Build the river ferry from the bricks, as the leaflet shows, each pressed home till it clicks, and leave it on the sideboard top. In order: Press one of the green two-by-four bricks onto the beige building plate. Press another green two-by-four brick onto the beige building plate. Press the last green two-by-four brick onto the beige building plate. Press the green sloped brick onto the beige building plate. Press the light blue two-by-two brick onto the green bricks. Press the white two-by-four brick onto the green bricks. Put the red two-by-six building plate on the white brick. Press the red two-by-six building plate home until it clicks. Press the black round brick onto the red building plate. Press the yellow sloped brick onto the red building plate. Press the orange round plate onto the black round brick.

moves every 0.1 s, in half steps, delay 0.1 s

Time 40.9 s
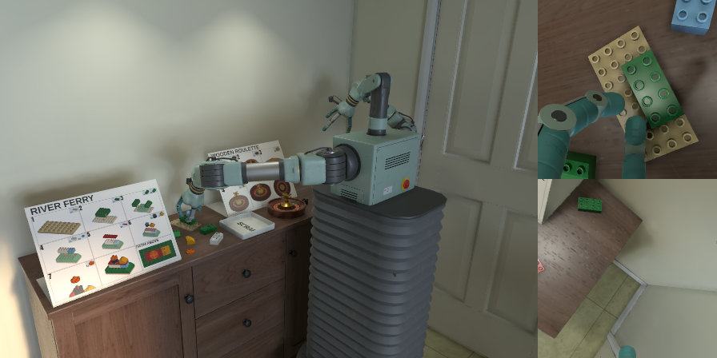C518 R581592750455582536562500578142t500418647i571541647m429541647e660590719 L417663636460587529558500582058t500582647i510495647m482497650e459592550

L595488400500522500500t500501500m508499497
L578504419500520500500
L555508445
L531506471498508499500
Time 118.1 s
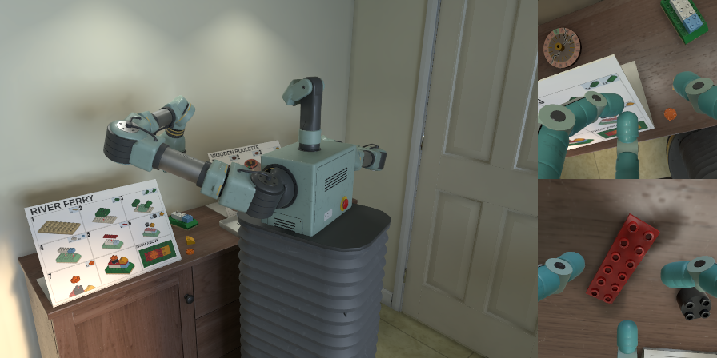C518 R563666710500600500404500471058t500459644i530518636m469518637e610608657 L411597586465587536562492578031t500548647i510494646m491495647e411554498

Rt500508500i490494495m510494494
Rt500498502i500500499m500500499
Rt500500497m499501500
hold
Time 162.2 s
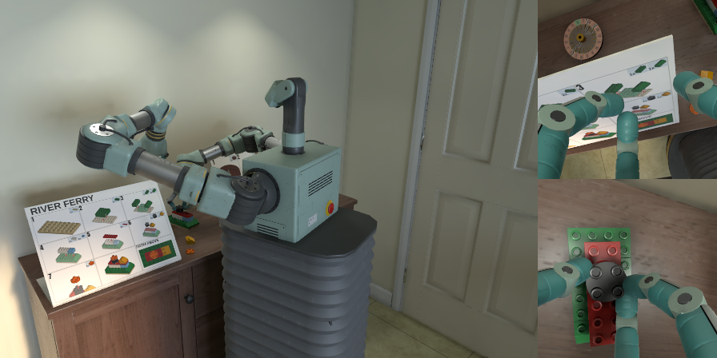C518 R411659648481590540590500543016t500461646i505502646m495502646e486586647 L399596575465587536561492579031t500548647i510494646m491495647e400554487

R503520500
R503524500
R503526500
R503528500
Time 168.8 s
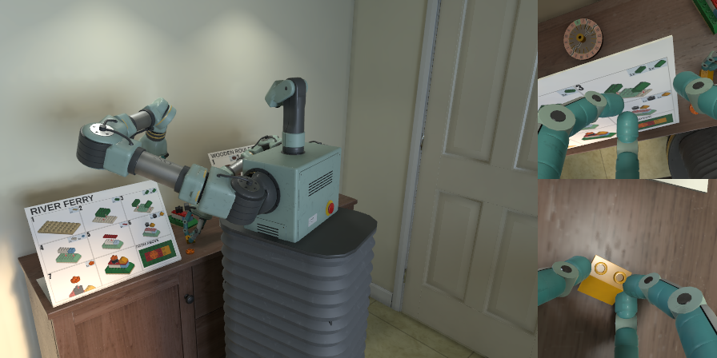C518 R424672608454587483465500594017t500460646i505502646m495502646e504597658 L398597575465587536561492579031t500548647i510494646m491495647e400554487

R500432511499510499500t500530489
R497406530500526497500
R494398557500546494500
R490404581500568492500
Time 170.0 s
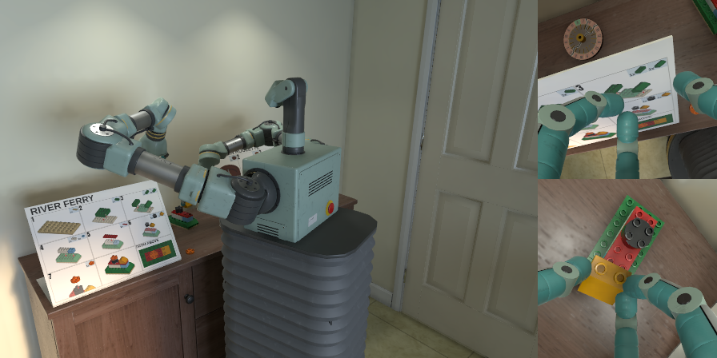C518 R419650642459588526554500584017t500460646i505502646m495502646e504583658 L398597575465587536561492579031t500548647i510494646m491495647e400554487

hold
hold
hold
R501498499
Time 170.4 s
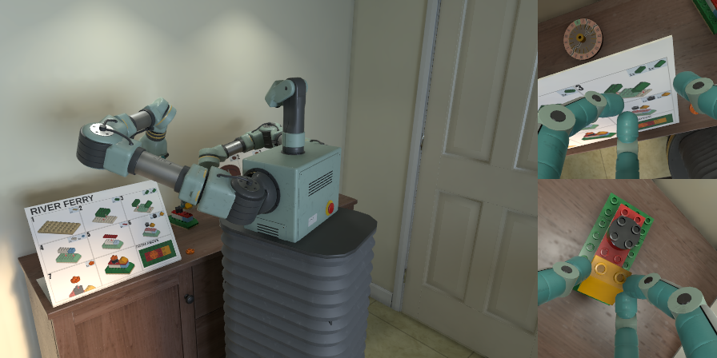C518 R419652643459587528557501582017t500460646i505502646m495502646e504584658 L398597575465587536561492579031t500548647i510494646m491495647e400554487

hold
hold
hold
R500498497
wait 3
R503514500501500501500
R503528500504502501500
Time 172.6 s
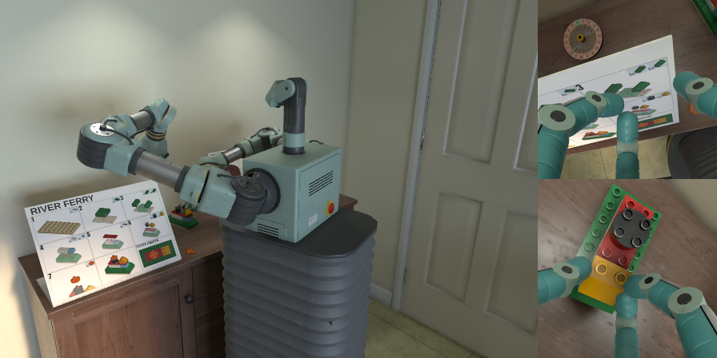C518 R419660644458586530558500582017t500461646i505502646m495502646e503589658 L399596575465587536561492579031t500548647i510494646m491495647e400554487

R503524500
R503526500
R503530500
R500500500500500500500
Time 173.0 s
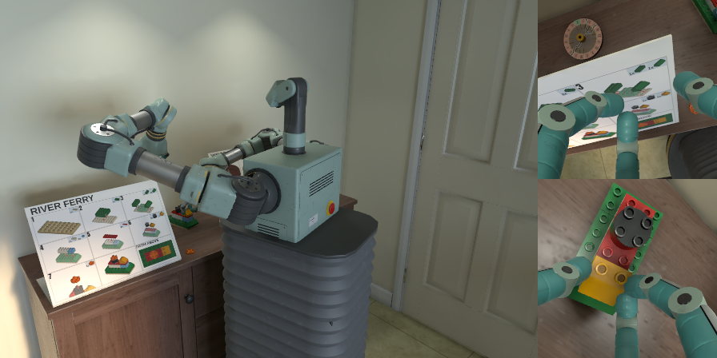C518 R419661643457586530558500582017t500461645i505502646m495502646e503590658 L399596575465586536561492579031t500548647i510494646m491495647e400554487

R500498500500500497500
hold
R501500499
hold
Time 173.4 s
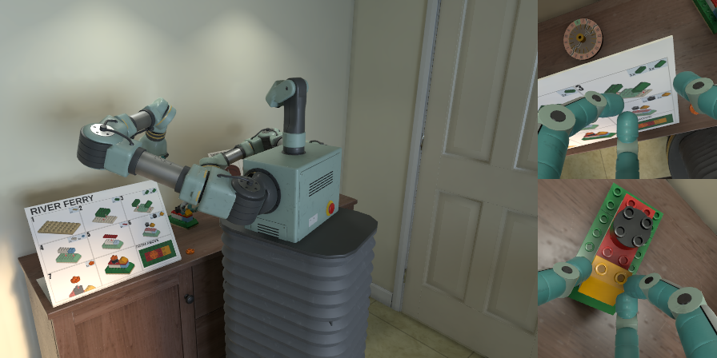C518 R418660644458586529558500582017t500461646i505502646m495502646e503590658 L398597575465587536561492579031t500548647i510494646m491495647e400554487

hold
Rt500521494i471484474m529484475
R504500498t500487500i504503500m495504501
Rt500480499i505504500
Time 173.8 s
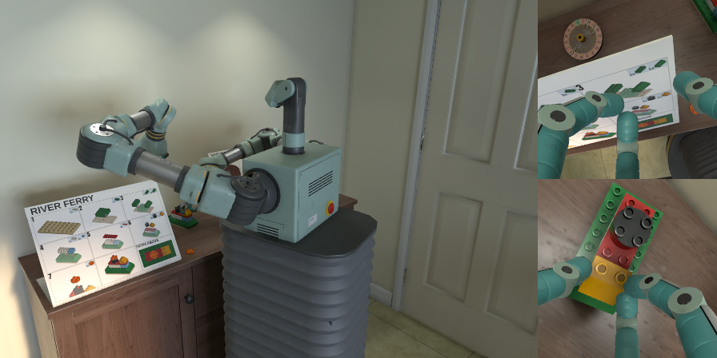C518 R418660644458586529558500582017t500460646i505502646m495502646e503590658 L398597575465587536561492579031t500548647i510494646m491495647e400554487

Rt500477498
Rt500491499
Rt500505501
Rt500511502m499500500
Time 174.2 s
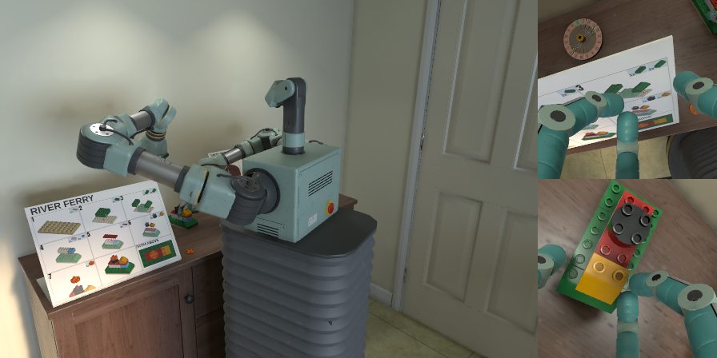C518 R419661644459586529558500582038t500440644i509506646m491506647e503590658 L398597575465587536561492579031t500548647i510494646m491495647e400554487

Rt500509502
hold
hold
hold
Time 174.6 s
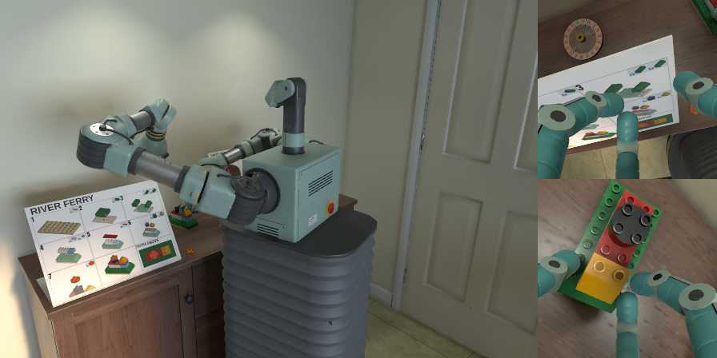C518 R419661644458586529558500582032t500451647i510506646m490506647e503590658 L398597575465587536561492579031t500548647i510494646m491495647e400554487

R503470497499498499500
R504446490500494497500
R510438454494476492500
R515452413487454485500
R519474379481434482500
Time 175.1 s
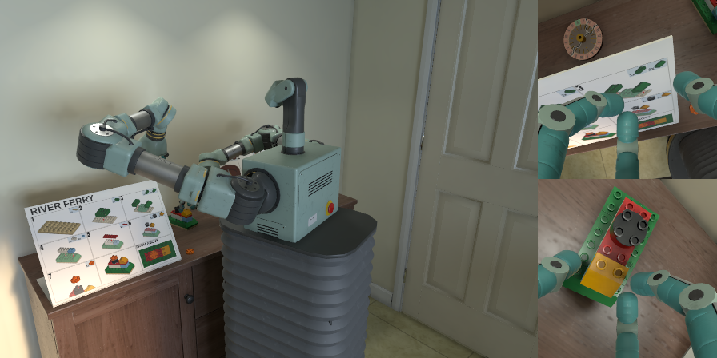C518 R419654640459588525552500586032t500451647i510506646m490506647e504584658 L398597575465587536561492579031t500548647i510494646m491495647e400554487

R522490362478424482500
R523504355477420487500
R524514353476418491500
R526522352473418497500
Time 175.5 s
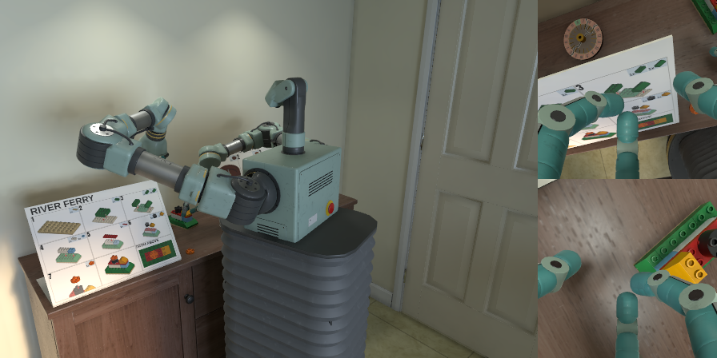C518 R423653617463593498513508599032t500451647i510506646m490506647e501585657 L398597575465587536561492579031t500548647i510494646m491495647e400554487

R526526355472418501500
R523528363473424505500
R522530376475432507500
R518530402479446508500
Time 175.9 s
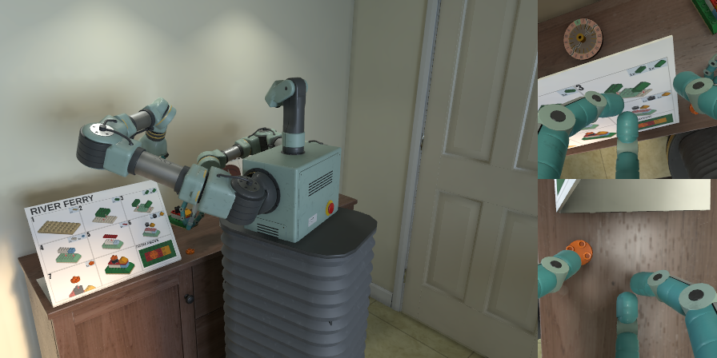C518 R427657593470590469469522592032t500451647i510506646m490506647e497592655 L398597575465587536561492579031t500548647i510494646m491495647e400554487

R513528427483462506500
R508520459489478506500
R505510480
hold
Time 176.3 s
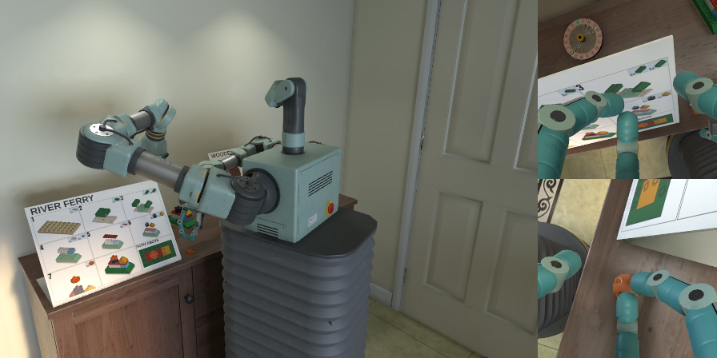C518 R428662582475586455449528582032t500451647i510506646m490506647e496599653 L398597575465587536561492579031t500548647i510494646m491495647e400554487

R503498497
hold
hold
R501512499
R500526500
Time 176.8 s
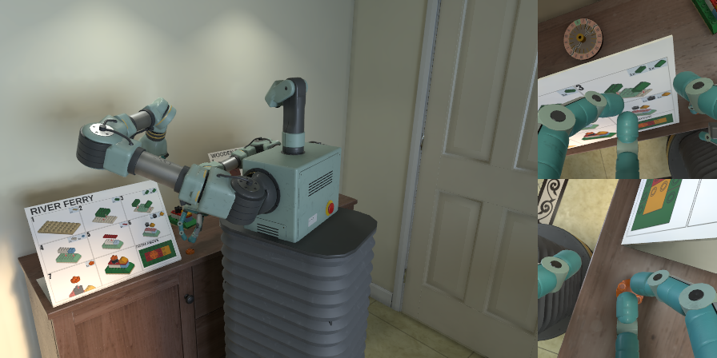C518 R428662581475585454449528581032t500451647i510506646m490506647e496599653 L398597575465587536561492579031t500548647i510494646m491495647e400554487

R500538500
R500538500501498501500
R501534499
R501530499
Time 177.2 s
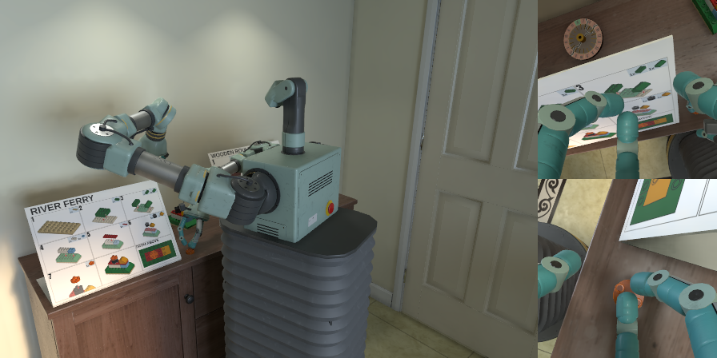C518 R428669581475585454448528581032t500451647i510506646m490506647e495603652 L398597575465587536561492579031t500548647i510494646m491495647e400554487

R501522499
R501514501
R508506512
R512504525
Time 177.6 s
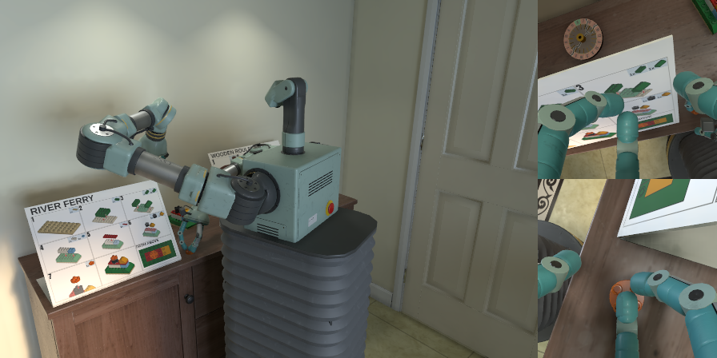C518 R428672581475586455448528581030t500451647i510506646m492504646e495605652 L398597575465587536561492579031t500548647i510494646m491495647e400554487

R517500538m496503502
R520500543m493505503
R522498547m490508504
R522500547m488509505
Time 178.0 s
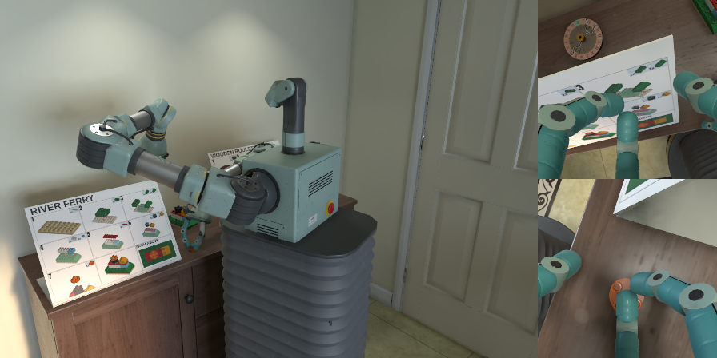C518 R431672588475586455448527581030t500451647i510506646m492505645e501604655 L398597575465587536561492579031t500548647i510494646m491495647e400554487

R520500546m486510506
R519502542m485510506
R514502529m485509506
R509502517m485508506
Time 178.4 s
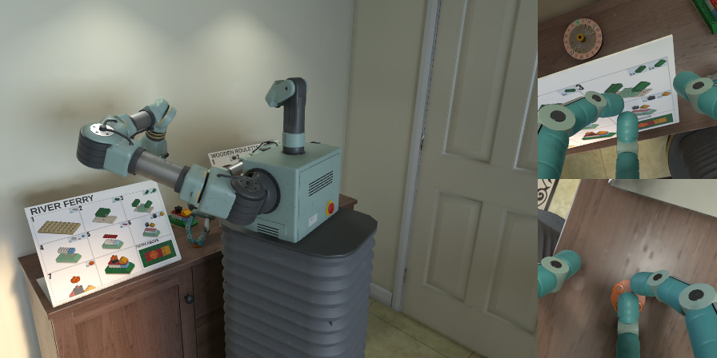C518 R433671594475585455447527581032t500451647i510506646m490506646e506603658 L399597575465587536561492579031t500548647i510494646m491495647e400554487

R505492507m485507506
R503480503
R504460501m487506504
R504448498m493503502
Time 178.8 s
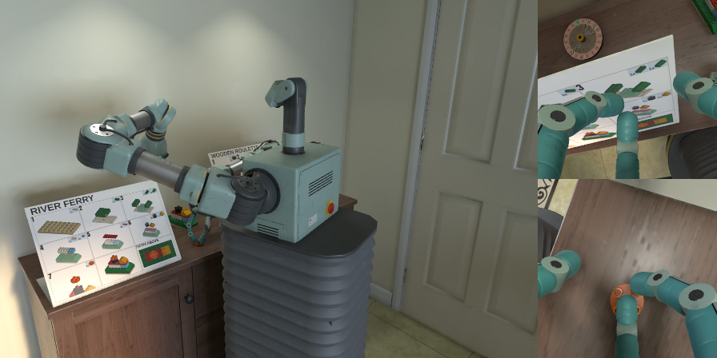C518 R434669596475586455448528581039t500451647i510506646m480511651e506602658 L398597575465587536561492579031t500548647i510494646m491495647e400554487

R503452497m502498498
hold
hold
hold
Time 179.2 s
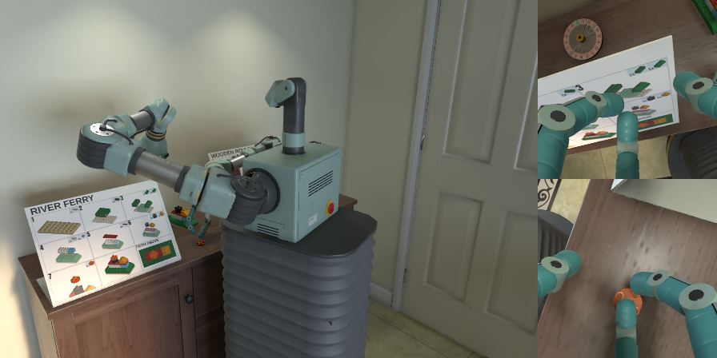C518 R434663595475586455448527581037t500451647i510506646m482509649e507598659 L399597575465587536561492579031t500548647i510494646m491495647e400554487

hold
R501482499
R501464499503498500500
R503442500506496500500
R503432500508494500500
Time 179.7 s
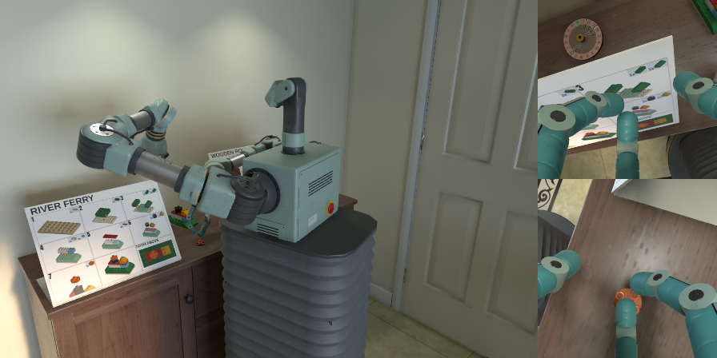C518 R434660596475586455447527581037t500451647i510506646m482509649e506596659 L398597575465587536561492579031t500548647i510494646m491495647e400554487

R503434500508494500500
R501444499508494500500
R501464499
hold
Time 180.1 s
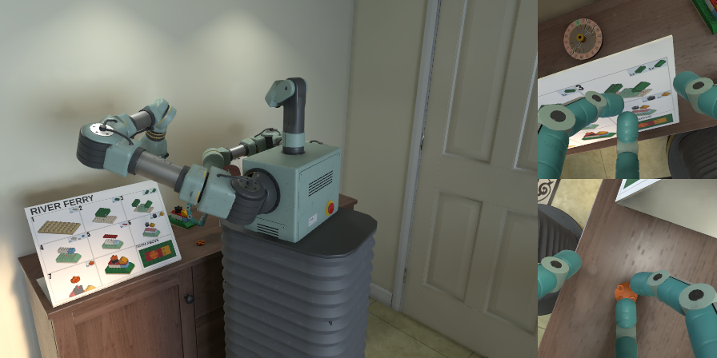C518 R434651596477588458445523580037t500451647i510506646m482509649e505589659 L398597575465587536561492579031t500548647i510494646m491495647e400554487

hold
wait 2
Rt500498500i503502501m498502501
Rt500490502i518510506m485509504
Rt500479502i539522506m466521503
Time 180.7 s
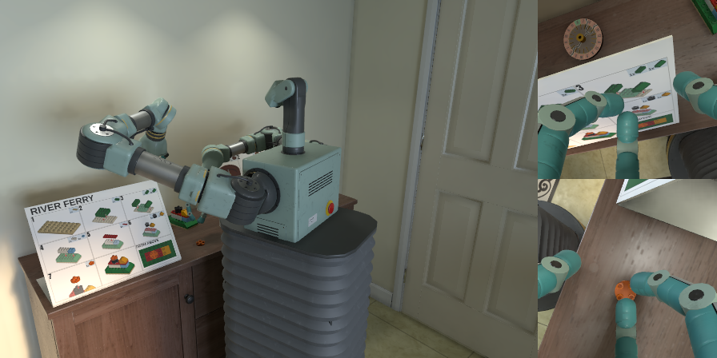C518 R434649596477588459444523580040t500450647i511507647m481510650e505588659 L398597575465587536561492579031t500548647i510494646m491495647e400554487

Rt500473501i546526503m459525500
Rt500478498i544525495m468519497
Rt500489498i529517493m475515493
Rt500494498
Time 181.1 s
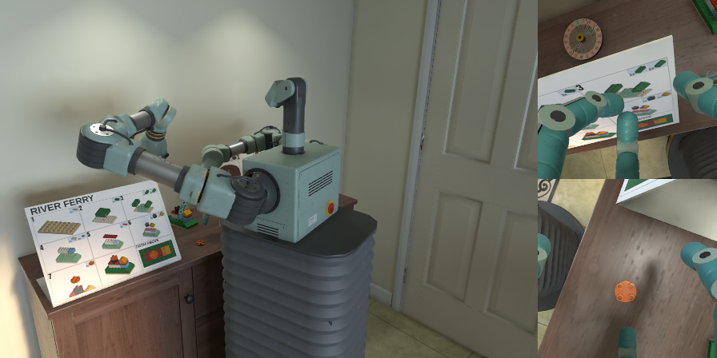C518 R434649596477588459444523580128t500422648i560535651m441534651e505588659 L398597575465587536561492579031t500548647i510494646m491495647e400554487

hold
hold
R517504491511490500500t500503500i499499499m501499499
R531514485524478498500t500516500i491495500m509495500
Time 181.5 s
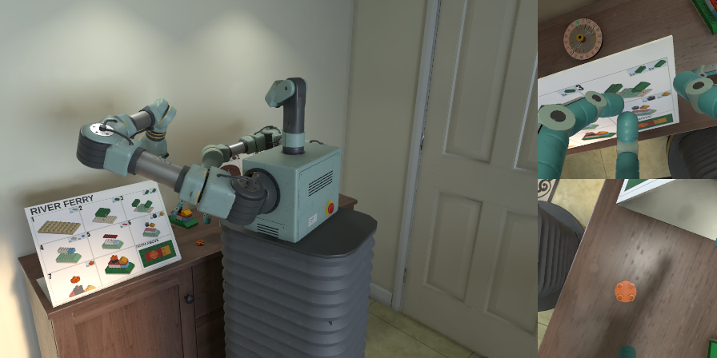C518 R434649596477588459444523580142t500418646i570541647m430541647e505588659 L398597575465587536561492579031t500548647i510494646m491495647e400554487

R536530482541462494500t500513500i490494500m510494500
R531544488552448491500t500510500i490494500m510494500
R513554501559442486500t500505500i491495500m510494500
R495560514556440484500t500504500i490495500m510494500
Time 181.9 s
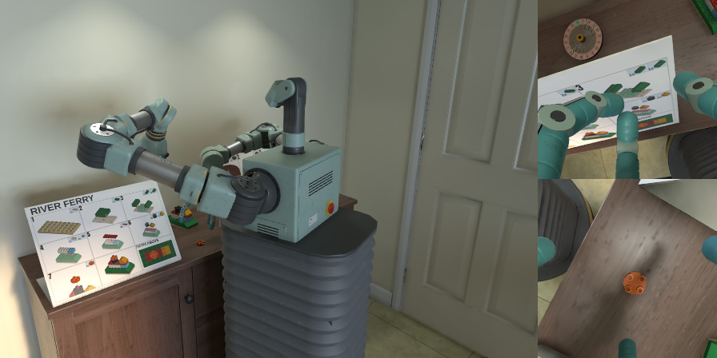C518 R439655594487596476428508569119t500432647i559534647m441534647e495581653 L399597575465587536561492579031t500548647i510494646m491495647e400554487

R481556521545452484500t500505500i490494500m510494500
R477548522531466488500t500506500i490494500m510494500
R485532516518480492500t500507500i490494500m510494500
Rt500508500i490494500m510494500
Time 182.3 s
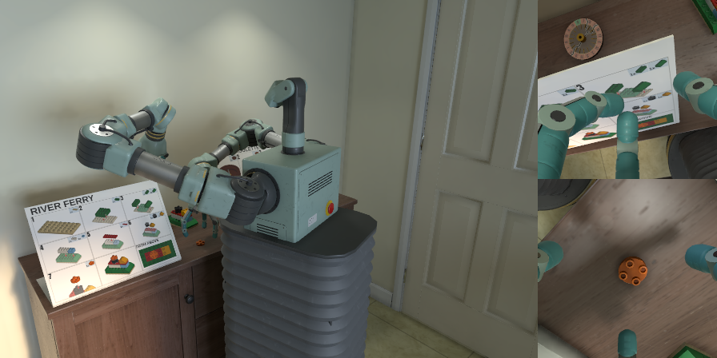C518 R436665598499600498413501549096t500439647i547527647m453527647e483579644 L398597575465587536561492579031t500548647i510494646m491495647e400554487

R500504503t500508500i490494497m510494496
Rt500508499i490494492m510494491
Rt500508500i490494489m511494488
Rt500510498i493496491m504498494
